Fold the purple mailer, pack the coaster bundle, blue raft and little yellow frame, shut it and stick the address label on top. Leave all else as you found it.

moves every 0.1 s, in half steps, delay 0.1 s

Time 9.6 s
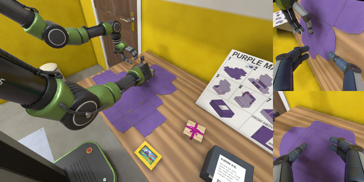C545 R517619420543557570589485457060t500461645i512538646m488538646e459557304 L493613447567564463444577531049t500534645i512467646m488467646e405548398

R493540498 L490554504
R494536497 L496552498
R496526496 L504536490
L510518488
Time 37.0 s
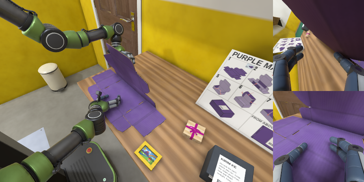C545 R466627373538538584593487465059t500461646i512538646m488538647e426563250 L487602413548541423439579503078t500548645i512453647m488454646e407548396

Rt500491500 L458488578506494483500t500488500i500512500m500512500
L451490577517490481500t500488500i500512500m500512500
L449490574527488482500t500488500i500512500m500512500
L444492569533486485500t500488500i500512500m500512500
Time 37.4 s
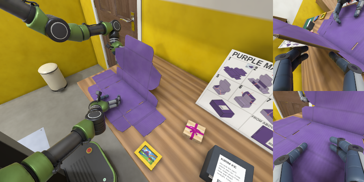C545 R466627373538538584593487465059t500461645i512538646m488538647e426563250 L482600426553536423444583500050t500534646i512466647m488467647e406544403

L440492565541488488500t500488500i500512500m500512500
L438492559548490493500t500488500i500512500m500512500
L452492543540494495500t500493498i500506499m500505499
Lt500498500i500503500m500502500
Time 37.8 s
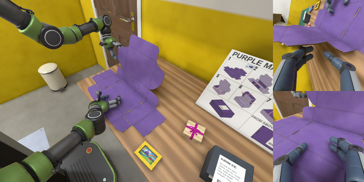C545 R466627373538538584592487464059t500461645i512538646m488538647e426563250 L473599438561547436449585515023t500520646i512480647m488481647e396551399

Rt500490501 L488498508t500494498i500505498m500504498
Lt500484494i500513496m500513496
Lt500498500i500502500m500502500
Lt500491496i500508497m500508497
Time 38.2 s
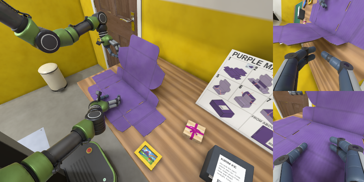C545 R466627373538538584592487464059t500461645i512538646m488538647e426563250 L470598441562553442450584523008t500512644i512487645m488487645e393553396

Lt500508504i500495503m500495503
Li500496502m500496502
L499502499
hold
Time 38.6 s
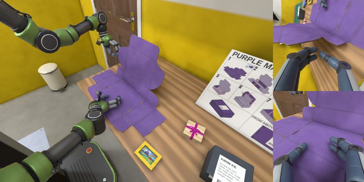C545 R466627373538538584592487464060t500461645i512538646m488538647e426563250 L470598441562553442450584523007t500512644i512488646m488488646e393553396

hold
R496496496t500498500 L483504488506500500500
R494476494493498493500t500504500i500497500m500496500 L465506478511502503500
R491468479486492483500t500510499i500493500m500493499 L445512451521502508500
